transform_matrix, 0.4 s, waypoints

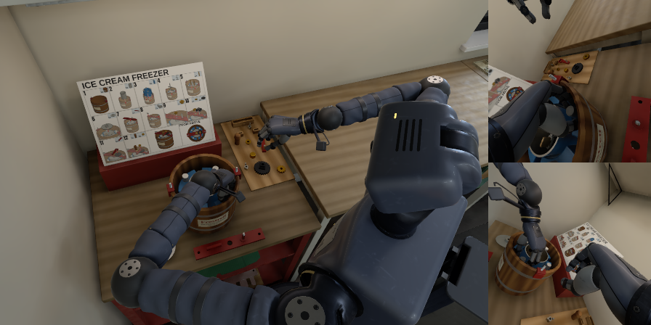R 450 -200 303, 35 24 -90, 74 52 43, 6, tips 15 32 125, 15 62 126, 6 44 74, -10 40 66, -22 39 59. L 480 -47 161, 0 -2 -100, -27 96 -2, 30, tips 15 -25 124, 24 -69 125, 7 -69 125, -10 -40 66, -21 -40 59. Base. Camera 105 395 1063, 36 -51 -78, -77 -64 6
right matrix: -0.574 0.739 0.351 0.450 0.819 0.520 0.244 -0.200 -0.002 0.428 -0.904 0.303; gripper: 0.006; thumb: 0.015 0.032 0.125; index: 0.015 0.062 0.126; middle: 0.006 0.044 0.074; ring: -0.010 0.040 0.066; little: -0.022 0.039 0.059
left matrix: -0.963 -0.270 0.004 0.480 -0.270 0.963 -0.016 -0.047 0.000 -0.017 -1.000 0.161; gripper: 0.030; thumb: 0.015 -0.025 0.124; index: 0.024 -0.069 0.125; middle: 0.007 -0.069 0.125; ring: -0.010 -0.040 0.066; little: -0.021 -0.040 0.059
base: 0.000 0.000 0.000

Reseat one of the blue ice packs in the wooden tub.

right matrix: -0.574 0.740 0.351 0.450 0.819 0.520 0.244 -0.200 -0.002 0.428 -0.904 0.303; little: -0.021 0.039 0.059
left matrix: -0.963 -0.271 0.006 0.480 -0.271 0.963 -0.016 -0.047 -0.001 -0.017 -1.000 0.161; gripper: 0.021; thumb: 0.015 -0.030 0.124; index: 0.024 -0.064 0.125; middle: 0.007 -0.065 0.125
